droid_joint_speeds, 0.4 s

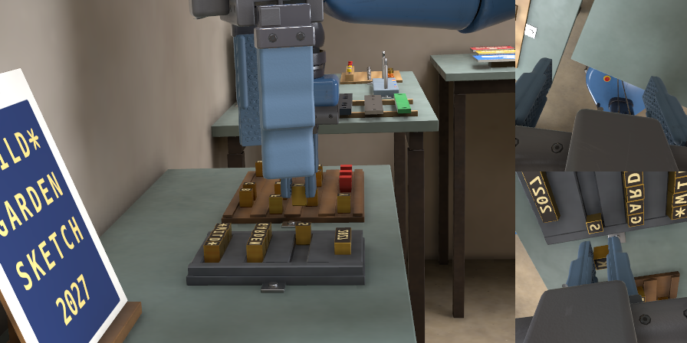R joints -10 4 92 -1 -97 -65, 458 -148 896, 0 -1 -100, 97 -26 0, 16. L joints 6 22 93 0 -114 -6, 550 265 1028, 0 0 -100, 0 -100 0, 94. Torso joints 815. Base. Camera 630 780 1125, -13 -97 -22, -99 14 -5

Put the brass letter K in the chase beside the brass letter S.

[-0.19, 0.07, -0.16, 0.01, 0.09, 0.19, 1.00, 0.00, 0.00, 0.00, 0.00, 0.00, 0.00, 0.00, 0.000, 0.000, 0.000, 0.000]
